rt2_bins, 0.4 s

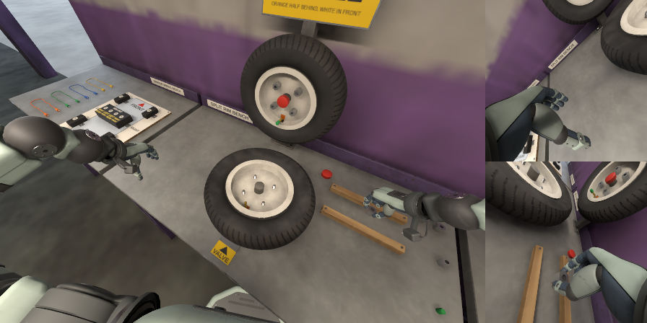R 431 -330 126, 0 -2 -100, 86 51 -1, 7, tips 13 25 104, 13 53 105, 5 37 54, -8 35 48. L 432 361 198, -1 1 -100, -100 6 1, 70, tips 13 2 105, 18 -81 105, 3 -81 105, -10 -81 102. Base. Camera 129 12 637, 64 11 -76, 16 -99 0

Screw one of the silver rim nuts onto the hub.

0 146 212 154 127 128 148 255 128 128 128 128 128 128 128 128 127 128 129 127 128 128 128 128 128 128 34 128 128 128 128 128 128 128 128 128 128 128 128 128 128 128
